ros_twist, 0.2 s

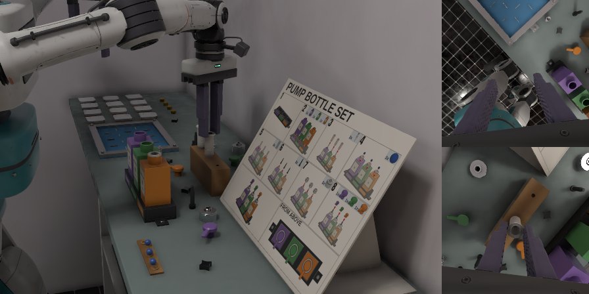R 508 90 129, 0 0 -100, -82 -57 0, 26. L 250 240 289, 0 0 -100, 91 -42 0, 59. Base. Camera 307 -1092 509, 18 93 -33, 98 -18 2

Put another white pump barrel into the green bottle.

right_twist: {linear: {x: 0.000, y: 0.000, z: 0.033}, angular: {x: 0.00, y: 0.00, z: 0.00}}
right_gripper: {position: 0.020}
left_twist: {linear: {x: 0.000, y: 0.000, z: 0.000}, angular: {x: 0.00, y: 0.00, z: 0.00}}
left_gripper: {position: 0.059}
cmd_vel: {linear: {x: 0.000, y: 0.000}, angular: {z: 0.00}}
